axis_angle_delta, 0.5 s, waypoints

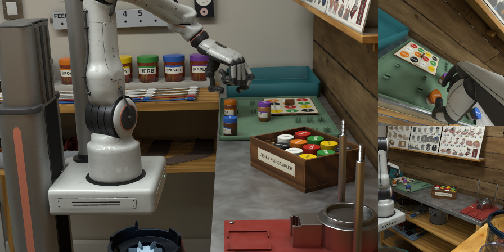R 388 332 84, 6 -2 -100, 98 -16 6, 21, tips 24 37 154, 24 97 156, 9 62 105, -14 57 94, -31 56 85. Base. Camera 410 -1591 509, -8 96 -26, 100 7 -4

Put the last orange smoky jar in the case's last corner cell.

position: 0.0 0.0 -2.6; gripper: 2.5; thumb: 0.0 -0.3 0.0; index: 0.0 0.2 0.0; middle: 0.0 0.0 -0.1; ring: 0.0 0.0 -0.1; little: 0.0 0.0 0.0
base: 0.0 0.0 0.0
